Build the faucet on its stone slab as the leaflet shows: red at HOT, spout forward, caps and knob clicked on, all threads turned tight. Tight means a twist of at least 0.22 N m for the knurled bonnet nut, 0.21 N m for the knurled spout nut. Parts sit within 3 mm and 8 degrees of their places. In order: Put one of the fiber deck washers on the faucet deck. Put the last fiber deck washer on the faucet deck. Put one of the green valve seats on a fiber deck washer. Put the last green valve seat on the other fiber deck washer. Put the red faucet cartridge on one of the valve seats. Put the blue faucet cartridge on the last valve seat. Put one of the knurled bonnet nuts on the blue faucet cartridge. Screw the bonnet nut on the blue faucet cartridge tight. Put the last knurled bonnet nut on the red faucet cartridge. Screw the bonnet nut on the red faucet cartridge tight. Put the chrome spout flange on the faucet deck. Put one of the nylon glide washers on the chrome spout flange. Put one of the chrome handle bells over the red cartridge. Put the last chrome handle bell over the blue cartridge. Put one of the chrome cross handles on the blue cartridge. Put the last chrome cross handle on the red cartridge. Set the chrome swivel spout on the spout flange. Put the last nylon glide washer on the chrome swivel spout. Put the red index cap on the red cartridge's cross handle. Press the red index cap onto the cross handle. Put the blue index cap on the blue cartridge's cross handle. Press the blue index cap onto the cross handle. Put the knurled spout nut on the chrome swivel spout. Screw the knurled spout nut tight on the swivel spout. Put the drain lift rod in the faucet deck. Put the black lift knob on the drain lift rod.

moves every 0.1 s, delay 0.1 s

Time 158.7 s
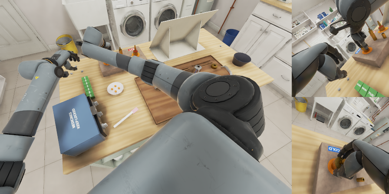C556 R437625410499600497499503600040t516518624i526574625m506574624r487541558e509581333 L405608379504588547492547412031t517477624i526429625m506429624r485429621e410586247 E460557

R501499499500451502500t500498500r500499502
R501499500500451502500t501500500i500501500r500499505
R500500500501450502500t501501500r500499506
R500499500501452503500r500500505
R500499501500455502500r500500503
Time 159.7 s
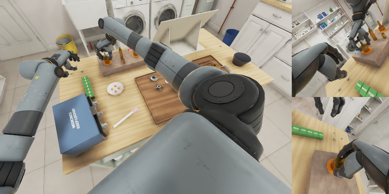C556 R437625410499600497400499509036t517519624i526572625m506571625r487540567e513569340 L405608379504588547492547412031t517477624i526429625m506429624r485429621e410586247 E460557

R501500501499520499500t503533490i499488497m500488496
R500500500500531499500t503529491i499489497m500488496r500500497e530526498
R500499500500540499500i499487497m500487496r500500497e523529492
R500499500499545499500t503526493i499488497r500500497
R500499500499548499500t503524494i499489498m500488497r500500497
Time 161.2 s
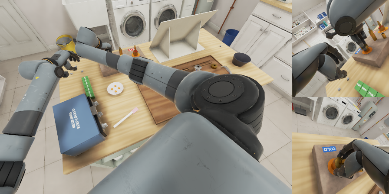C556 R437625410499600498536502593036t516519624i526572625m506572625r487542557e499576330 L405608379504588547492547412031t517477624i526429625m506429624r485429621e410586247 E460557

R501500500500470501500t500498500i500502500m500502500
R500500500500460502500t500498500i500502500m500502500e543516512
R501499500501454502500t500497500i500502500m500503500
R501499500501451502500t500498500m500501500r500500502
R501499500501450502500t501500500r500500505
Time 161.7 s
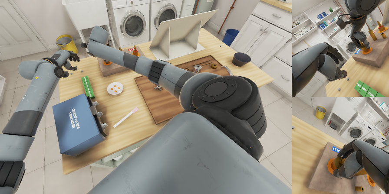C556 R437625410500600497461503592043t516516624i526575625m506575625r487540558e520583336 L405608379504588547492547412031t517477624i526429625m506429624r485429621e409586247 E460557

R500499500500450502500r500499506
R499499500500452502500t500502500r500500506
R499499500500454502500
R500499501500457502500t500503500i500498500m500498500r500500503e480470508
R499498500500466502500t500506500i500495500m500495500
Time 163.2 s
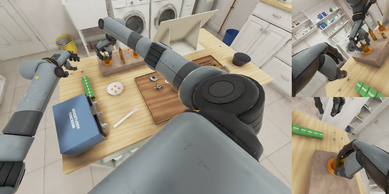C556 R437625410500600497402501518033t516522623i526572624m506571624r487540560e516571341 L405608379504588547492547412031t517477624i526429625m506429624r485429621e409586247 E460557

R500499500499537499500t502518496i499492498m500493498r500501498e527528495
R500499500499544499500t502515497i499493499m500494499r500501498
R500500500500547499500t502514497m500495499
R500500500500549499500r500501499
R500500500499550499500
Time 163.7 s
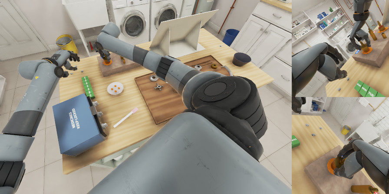C556 R437625410499600497437502578034t516521624i526572625m506571624r487541557e524581338 L405608379504588547492547412031t517477624i526429625m506429624r485429621e409586247 E460557

R499500500499549498500r500501499
R499500500499549498500
R500501500499549498500
R500501500499539498500
R500501500499526498500t502513498i500495499
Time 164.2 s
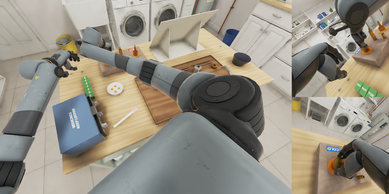C556 R437625410498600498527503596034t516521624i526571625m506571624r486542556e503579331 L405608379504588547492547412031t517477624i526429625m506429624r485429621e410586247 E460557

Rt501506499i500498499m500498499
R500500499499501499500t501500500i500501500m500501500
R501500499499487500500t501499500
R501500500500475500500t500498500i500502500m500502500
R501500500500464501500t500497500i500502500m500502500
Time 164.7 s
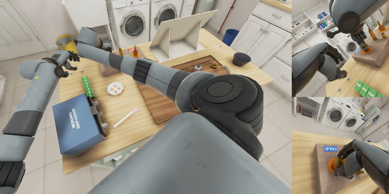C556 R437625410500600498518502598038t516518624i526573625m506573624r486542556e506580332 L405608379504588547492547412031t517477624i526429625m506429624r485429621e410586247 E460557

R501499500500456502500m500502500
R501500500500451502500e540507511
R501500500500451502500m500501500r500499504
R500499500501451502500t500501500r500498506
R500499500501451502500r500498508
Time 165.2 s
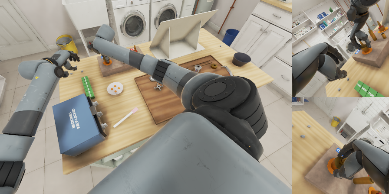C556 R437625410500600497436502577042t516517624i526575625m506575624r487541560e523583337 L405608379504588547492547412031t517477624i526429625m506429624r485429621e409586247 E460557

R500499500500452502500
R500499501500455502500r500500504
R499499501500463502500t500506500i500495500m500495500r500500503
R499499500500473502500
R499499499500485501500t500502500i500499500m500499500r500500501
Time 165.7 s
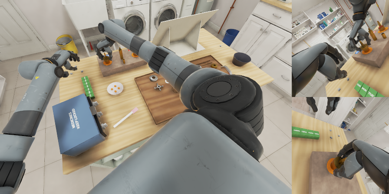C556 R437625410499600497402500518038t516519624i526573625m506573624r487540566e517573340 L405608379504588547492547412031t517477624i526429625m506429624r485429621e409586247 E460557

R500499499500496500500t501512498i500497499m500497499r500500499
R500499500499509499500t502525494i499491498m500492497r500500497e513506502
R500500500499522499500t503533489i499486496m500487495
R500500499500533499500t503530491i499487497m500488496r500500497e530528497
R500499500500541499500i499485497m500487496r500500497e520529491
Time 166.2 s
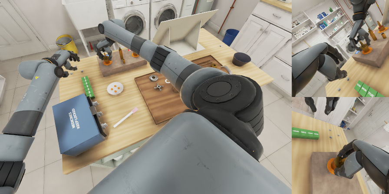C556 R437625410500600497407501538033t515522623i526572624m506571624r487540564e521576340 L405608379504588547492547412031t517477624i526429625m506429624r485429621e409586247 E460557

R499499500499546499500t504526493i499486497m500488497r500500497
R499500500499548499500t504523494i499489498m500490497r500500497
R500500500500549499500t504519495i499491498m500492498r500500497
R500500500500550498500t503515497i499494499m500495499
R499500500499550498500t502511498i500495499m500496499r500501497
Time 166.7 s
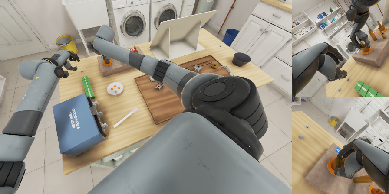C556 R437625410498600497462502593033t516521624i526572624m506571624r487540560e521584336 L405608379504588547492547412031t517477624i526429625m506429624r485429621e409586247 E460557

R499501500499550498500
R499501500499543498500
R499500500499531498500t503514497r500501499
R500500500499517498500t502508499i500497500m500498500
R500500500499505499500t500501500i500499500m500499500r500500501
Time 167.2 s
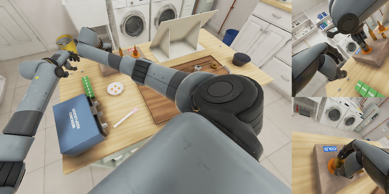C556 R437625410499600498535503594034t516520624i526571624m506571624r487541557e501578330 L405608379504588547492547412031t517477624i526429625m506429624r485429621e410586247 E460557

R500500500500492500500t500499500i500501500m500501500r500499501
R500500500500479500500t500498500i500502500m500502500
R500500500500468500500t500498500i500503500m500502500e537517511
R501500499500459501500t500498500i500503500m500502500
R502500499500453502500t500498500i500501500
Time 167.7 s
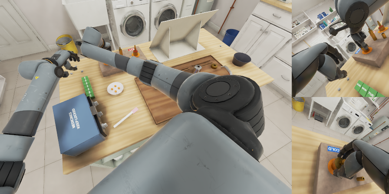C556 R437625410500600497493503600041t516517624i526574624m506574624r487541558e513583333 L405608379504588547492547412031t517477624i526429625m506429624r485429621e410586247 E460557

R501499500500450502500
R501499500500450502500r500500501
R500500500501451502500t501501500r500499504
R500499501501452502500r500499505
R500499501500454502500i500501500r500500505
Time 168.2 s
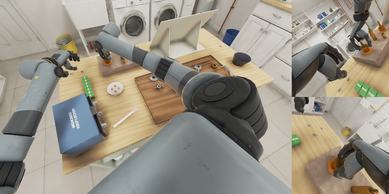C556 R437625410500600497422502562042t516516624i526574624m506575624r487540560e523582337 L405608379504588547492547412031t517477624i526429625m506429624r485429621e409586247 E460557

R500499501500459502500t501505499i500497500m500497500r500500506e478469509
R499499500500469502500t501506499i500496500m500495500
R500498500500480501500t500506500i500496500
R499499499t500507499m500498500r500501500
R500499499499503500500t501520496i499492499m500494498r500500497
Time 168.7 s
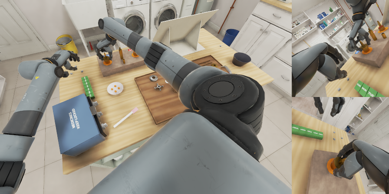C556 R437625410499600497400500509037t517519624i526572625m506571625r487540567e512568340 L405608379504588547492547412031t517477624i526429625m506429624r485429621e410586247 E460557

R500499500499517499500t502532490i499487496m500488495
R500500500500529499500r500500497
R500500499500540499500t503530491i499486496m500486495r500500497e526531493
R500499500499546499500t503528492i499487497m500487496r500500497
R499499500499549499500t503526493m500487496r500500497
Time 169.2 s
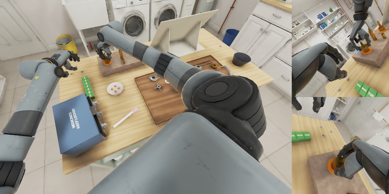C556 R437625410500600496416502555034t516522623i526572624m506572624r487540562e522578339 L405608379504588547492547412031t517477624i526429625m506429624r485429621e409586247 E460557

R500499500500549499500t504524494i499488498m500488497r500500497
R500500500500550498500t503522494i499490498m500490497
R500500500499550498500t503519496i499492499m500491498r500501497
R500500500499549498500t502517497i499493499m500493498
R499500500499546497500t502515497i499494499
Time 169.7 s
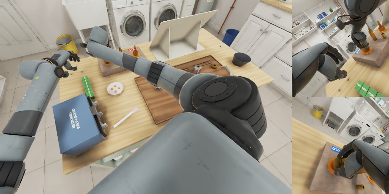C556 R437625410498600497493503600034t516520624i526571624m506571624r487541558e515584334 L405608379504588547492547412031t517477624i526429625m506429624r485429621e409586247 E460557

R500501500499535497500t503515497m500494498r500501499
R500501499499522498500t503514497i500496499m500495499
R500501499499511499500t503513498r500502499
Rt503515497i500495499m500494498
Rt503518496i499492499m500492498
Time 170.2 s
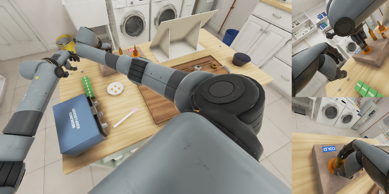C556 R437625410499600497539503592035t516520624i526571624m506572624r486543556e497575329 L405608379504588547492547412031t517477624i526429625m506429624r485429621e409586247 E460557

Rt503517497i499493499
Rt502515497i500494499m500494498
Rt502514497
R500501500500499500500t501507499i500497499m500497499
R500501500500497500500t500499500i500499500m500500501
R501501500500488500500i500501500m500501500
R500500500500477501500t500499500i500502500m500502500
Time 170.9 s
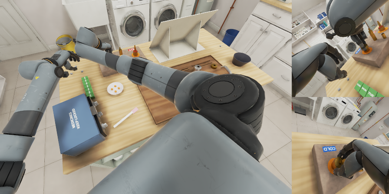C556 R437625410500600498537502593036t517520624i526572624m506572624r486543556e498576329 L405608379504588547492547412031t517477624i526429625m506429624r485429621e409586247 E460557

R500500500500466502500t500498500i500502500m500502500
R501499500500457502500i500502500m500502500e543516512
R501499500501452502500t500498500m500502500
R501499500501451502500m500501500r500499502
R500498500501451502500t500500499r500498506
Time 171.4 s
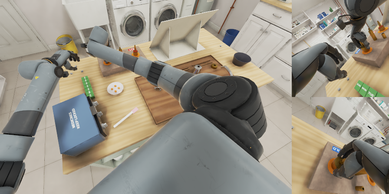C556 R437625410500600497471503596041t517517624i526575625m506575625r486543556e517584334 L405608379504588547492547412031t517477624i526429625m506429624r485429621e409586247 E460557

R500498500501451502500t500501500r500497506
R500499500500452502500r500498507
R500499501500454502500r500499505
R499498501500460502500t500505500i500495500m500495500r500500504
R499498501500471502500t500505500
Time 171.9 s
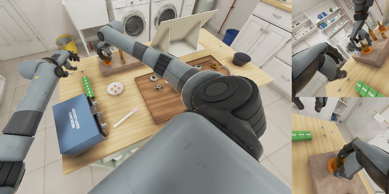C556 R437626410500600497407501537041t517518624i526575625m506576625r487540565e521577339 L405608379504588547492547412031t517477624i526429625m506429624r485429621e409586247 E460557

R499498499500484501500t500502500i500498500m500498500
R500499499500495500500t501511498i500496499m500497499r500500499
R500499500500507500500t502524494i499491498m500492497r500500497e511505502
R500499501500521499500t503532490i499486497m500487495
R500499499499532499500t503530491i499487497m500489496r500500497e529528496
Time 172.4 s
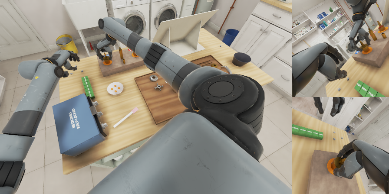C556 R437626410500600497402500518034t517521624i526572624m506571624r487540565e518573340 L405608379504588547492547412031t517477624i526429625m506429624r485429621e409586247 E460557

R500499500499542499500i499485496m500487496r500500497
R500499500499548499500t503526493i499486497m500488497e510526489
R500499500500549499500t503524494i499488498m500489497r500500497
R500500500500549498500t502521495i499490498m500492498r500500497
R500500500499550498500t502517496i499492498m500494498
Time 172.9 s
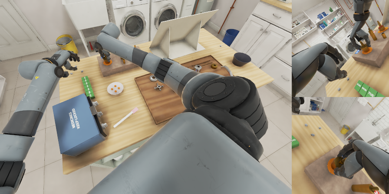C556 R437625410499600497446502584033t516521624i526572625m506570624r487540560e521585335 L405608379504588547492547412031t517477624i526429625m506429624r485429621e409586247 E460557

R500500500499550498500t502514497i500494499m500495499r500501498
R499500500499550498500t502512498i500495499m500496499r500501498
R499500500499543498500t502512498
R500501500499531498500r500501499
R500500500499517498500t501507499i500498500m500498500
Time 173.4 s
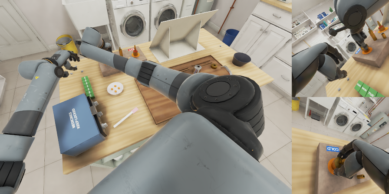C556 R437625410498600497523503597035t516520624i526571624m506571624r487541557e504580331 L405608379504588547492547412031t517477624i526429625m506429624r485429621e409586247 E460557

R500500499499505499500t500501500i500500501m500499500r500500501
R500500499500493500500t500499500i500501500m500501500
R501500500500480500500t500498500i500501500m500501500
R501501500500468500500t500498500i500502500m500502500e537518511
R501500500500458501500t500498500i500503500m500503500
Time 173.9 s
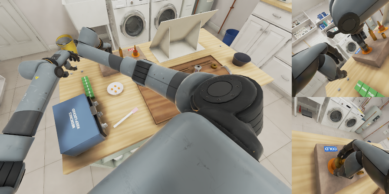C556 R437625410499600498523503597038t516518624i526573625m506572625r487541558e503580330 L405608379504588547492547412031t517477624i526429625m506429624r485429621e409586247 E460557

R501500499500452502500t500498500i500502500
R501499500500451502500r500499502
R501499500501451502500t501500500r500499505
R500499500501450502500t501501500r500499506
R500500500500451502500r500500506
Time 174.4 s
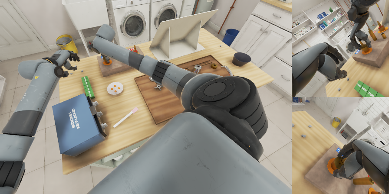C556 R437625410500600497435502576043t516516624i526575625m506575625r487540561e523583337 L405608379504588547492547412031t517477624i526429625m506429624r485429621e409586247 E460557

R500499501500453502500r500500504
R499499501500459502500t500505500i500495500m500496500e477467509
R499499500500469502500t500506500m500495500
R499498499500481501500t500506500r500500501
Rt501510498i500496499m500498499r500500499
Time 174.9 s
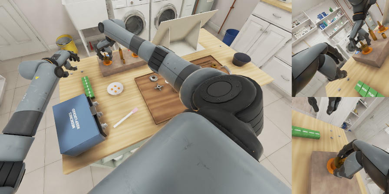C556 R437626410499600497401500516037t517519624i526573625m506572625r487540566e515571340 L405608379504588547492547412031t517477624i526429625m506429624r485429621e409586247 E460557

R500499500499505500500t502521495i499491498m500493497r500500497
R500499500499519500500t502527492i499489497m500490496
R500499499500530499500t502524494i499490498m500491497r500500497
R500499500500540499500i499489497m500490497r500500497e522531492
R500499500499547499500t503521495
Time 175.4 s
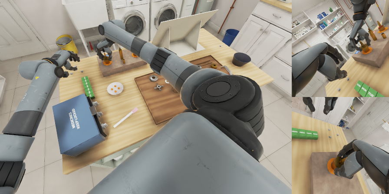C556 R437626410500600497406501534034t516522624i526572625m506571624r487540563e520576340 L405608379504588547492547412031t517477624i526429625m506429624r485429621e409586247 E460557

R500499500499549499500t503520496i499490498m500491498r500500497
R500499500500549498500t503518496i499491498m500492498r500500497
R500500500499549498500t503517496m500493498
R500500500499550498500t503516497i499493499r500501498
R499500500499550498500t502515497m500494499r500501498
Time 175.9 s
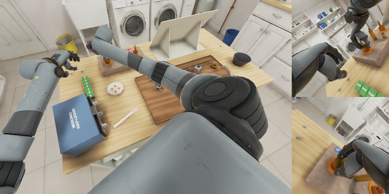C556 R437625410499600496467503594034t516521624i526571624m506571624r487540559e518585334 L405608379504588547492547412031t517477624i526429625m506429624r485429621e409586247 E460557

R499500500499546498500t502514497m500495499
R500500500499533498500i500494499r500501499
R500500499499520498500t502509498i500497499m500497499
R500500499500507499500t501502500i500499500m500499500
R501500499500496500500t500499500i500501500m500501500r500499501
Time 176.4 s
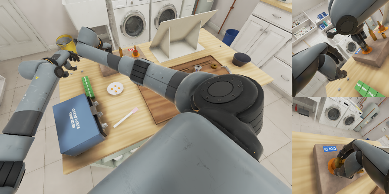C556 R437625410499600497536503593035t515520624i526571625m506571624r487542557e499577329 L405608379504588547492547412031t517477624i526429625m506429624r485429621e410586247 E460557

R501500500499482500500t500498500i500501500m500501500
R500500500500470500500t500498500i500502500m500502500
R501500500500460501500t500498500i500502500m500502500e542518511
R502500500500454502500t500498500i500503500m500503500
R501500500500450502500i500502500m500501500r500500501
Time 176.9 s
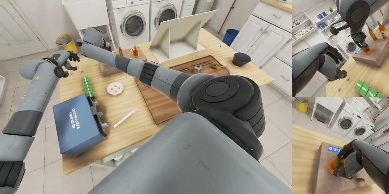C556 R437625410500600497497503600040t516517624i526573625m506574625r487541558e511583332 L405608379504588547492547412031t517477624i526429625m506429624r485429621e410586247 E460557

R501499500501450502500t501500500r500499505
R500499500501451502500t501501500r500499506
R500500500500451502500r500499506
R500500500500453502500t500501500r500500504
R500499501500457502500t500504500i500497500m500497500r500500503
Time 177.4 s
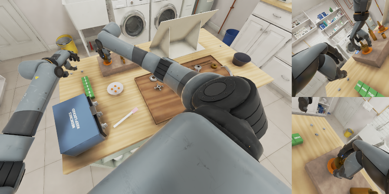C556 R437626410500600497414502550042t517517624i526575625m506575624r487540564e521579338 L405608379504588547492547412031t517477624i526429625m506429624r485429621e409586247 E460557

R499499500500467502500t500506500i500495500m500495500
R498498499500478502500
R499498499500489501500t501507499m500498500
Rt502519495i499493498m500494497r500501498
Rt503530491i499488497m500489496r500500497
